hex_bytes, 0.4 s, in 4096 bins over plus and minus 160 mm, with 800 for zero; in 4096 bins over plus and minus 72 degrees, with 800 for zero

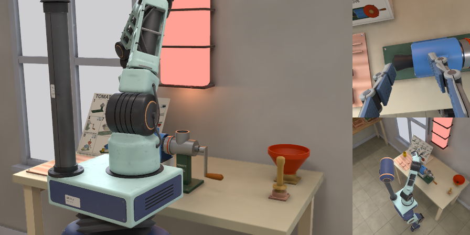R -136 325 1638, 13 94 32, 93 0 -38, 59. Base. Camera 573, 0 20 98, 100 1 0

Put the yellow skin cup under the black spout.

78437C98786E8036CF921800800800
